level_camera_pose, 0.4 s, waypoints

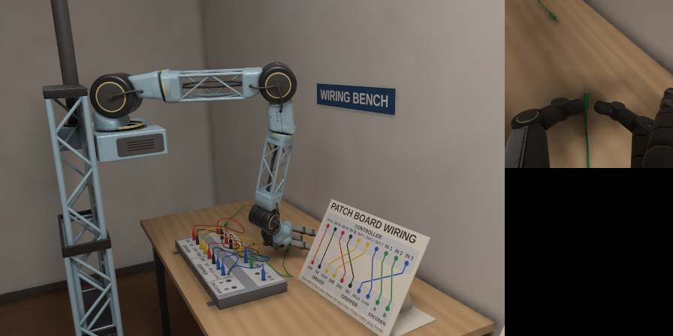R 98 732 1666, 31 68 67, 95 -14 -29, 16, tips 0 -20 158, 30 125 157, 0 19 160, -30 125 157. Base. Camera 765, -1 24 97, 100 5 0
R525683666531568567595486471016t500500500i500500500m500500500r500500500 B500500500

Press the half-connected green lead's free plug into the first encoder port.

R525684668530568567595486471015i500499500
